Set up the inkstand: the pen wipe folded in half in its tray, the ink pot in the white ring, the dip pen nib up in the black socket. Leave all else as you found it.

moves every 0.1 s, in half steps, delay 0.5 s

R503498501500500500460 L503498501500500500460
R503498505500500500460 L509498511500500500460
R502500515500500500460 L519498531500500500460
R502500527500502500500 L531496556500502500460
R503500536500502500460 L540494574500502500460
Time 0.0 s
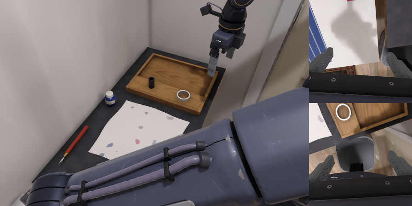C547 R552619407500600500564500577110e623527407 L472628276500600500564500577110e540529279

R502498543501502502460 L546494589500502500460
R502498546501502502460 L550494594501500502462
R501498548500504500469 L552494597
R502500546 L551494596500502500500
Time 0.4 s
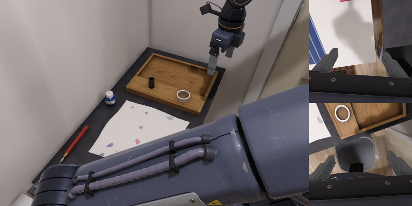C547 R552619409500600500564500577099e623527407 L474628280500600500564500577083e541529279

R502500546500502500500 L552496597
R502500546501502502500 L552496597
R502498543501504502500 L551494596
R502498538 L551494596502502499500
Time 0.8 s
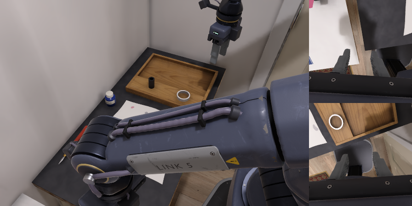C547 R552618418500600500565500576041e623527409 L484627299500600500564500577034e547527280

R501498532 L553496599
R500500523 L552496597
R502500515 L553496599
L552494597502502499500
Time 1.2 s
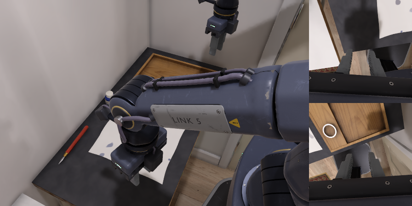C547 R552619427500600500566500575032e622528411 L494626319500600499565501576032e548527279

L551496596
L552496597
L552496597e441518561
R502498499 L552494597501502502500
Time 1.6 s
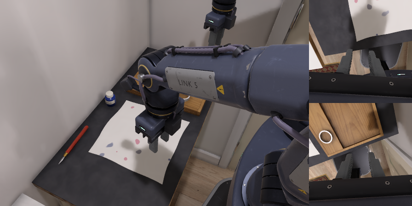C547 R552619433500600500567500574032e621529412 L504625339500600499566501575032e542528281

L548496592
L544496581
L536496567502500499500
L525496550
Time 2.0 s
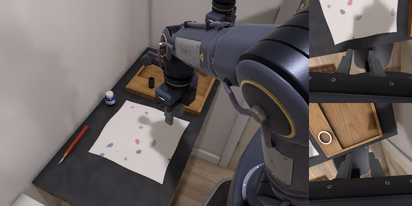C547 R552619434500600500567500574032e621529412 L515625360500600499567500575032e531530290

L516498530502502499500
L509498511
hold
hold
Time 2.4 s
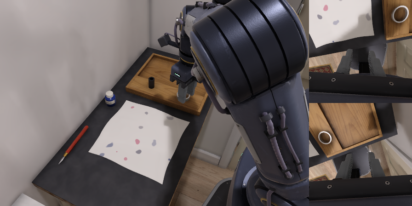C547 R552619434500600500567500574032e621529412 L524624378499600499567501574032e522534305

hold
hold
hold
R501498497 L501498497
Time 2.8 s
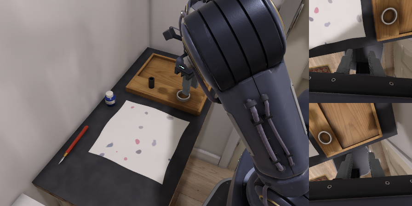C547 R552619434500600500567500574032e621529412 L527624384500600500568500574032e520535311

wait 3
B500500502
B499502511
B497505527
B494508545
B492510559
B491511567
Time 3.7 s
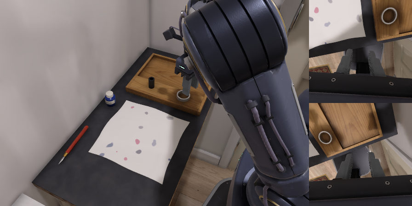C547 R552618434500600500567500574032e621529412 L527623383500600500568500574032e521535311

B491511568
R502498499 B492510561
B494508550
R502498499500502500500 B496505535
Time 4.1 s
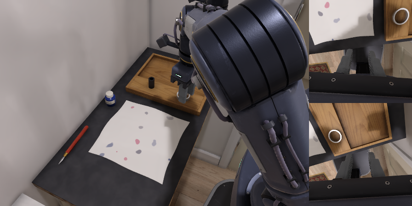C547 R543619426500600500560500580032e615529411 L522623373500600500561500579032e522535303

hold
R502500501
hold
hold
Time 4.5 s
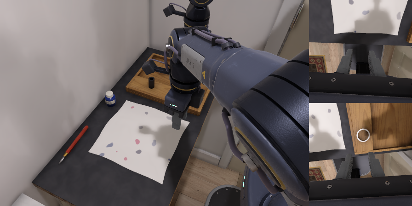C547 R527618406500600500545500590032e601529405 L516623351500600500545500589032e529535281

hold
R482508492500500502500 L501506504501500504500
R458518485501500504500 L498514511504500507500
R431530477503500505500 L498524517507500511500
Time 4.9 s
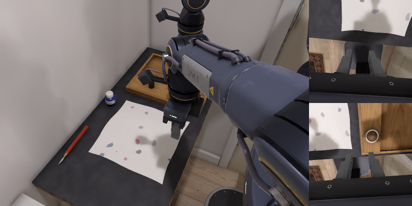C547 R523618402500600500541500591032e596529403 L515623346500600500541500591032e532535275

R416536472504500507500 L497530521507500513500
R407542470504500507500 L497534523506500515500
R403542469504500509500 L496534526507500515500
R398544466504500509500 L496534526508500517500
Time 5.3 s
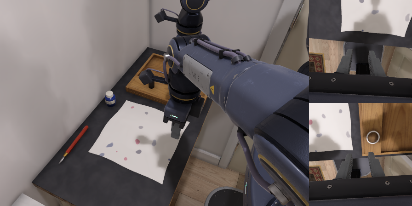C547 R521620401499600500542500591032e595529403 L515624347498600500541500591032e532535275

R398544466504500509500 L496534526508500517500
R396546466504500509500 L496536526508500517500
R399544470504500509500 L496534526507500515500
R409540471502500510500 L497530523507502515500
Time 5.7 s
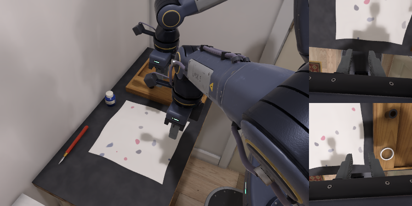C547 R503628395495600503542500591032e579534401 L514631351489599505541500591032e531536279

R422534473502500508500 L497526521505502513500
R438524479502500508500 L499520515505500511500
R454518486 L500514510504500507500
R476508493501500504500 L501506506
